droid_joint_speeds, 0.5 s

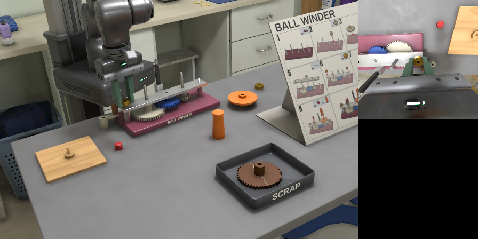R joints 27 35 94 0 52 168, 433 -268 83, 0 0 -100, -28 -96 0, 24. Torso joints 487. Camera 1176 -895 543, -58 65 -48, 77 63 -7

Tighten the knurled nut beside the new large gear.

[0.00, 0.00, 0.00, 0.00, 0.00, -0.25, 0.64, 0.000]
